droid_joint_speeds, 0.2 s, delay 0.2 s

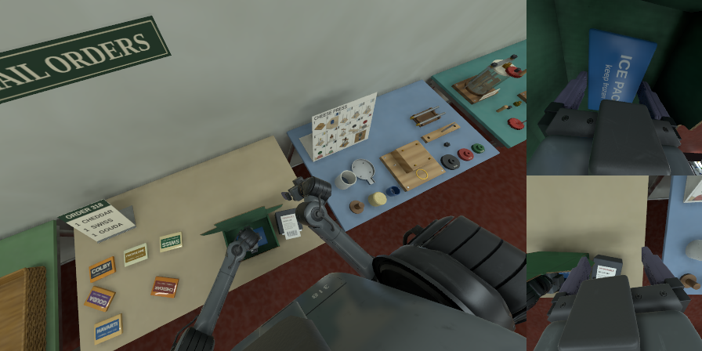R joints -24 5 -14 130 65 -82 -52, 323 -260 268, 34 -1 -94, 0 -100 1, 94. L joints 3 9 -55 74 -19 -67 -30, 257 11 19, 0 0 -100, -98 22 0, 94. Torso joints 707. Base. Head -32 69. Camera 207 -30 994, 31 -19 -93, -53 -85 0

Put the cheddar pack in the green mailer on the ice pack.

[0.00, 0.00, 0.00, 0.00, 0.00, 0.00, 0.00, 0.00, -0.15, 0.09, 0.15, 0.47, -0.15, -0.33, 0.05, 0.00, 0.000, 0.000, 0.000, 0.00, 0.00, 0.00]
